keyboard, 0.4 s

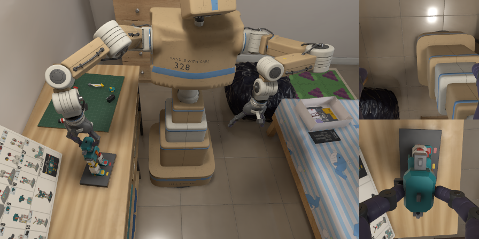R -301 771 467, 0 100 0, 100 0 -9, 33, tips 0 -24 145, 0 26 146. L 356 817 619, 0 100 0, -100 0 -6, 126, tips 0 75 146, 0 -74 147. Base. Camera 1784, 5 79 61, 100 -7 0

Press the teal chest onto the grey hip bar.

R> f5 x15
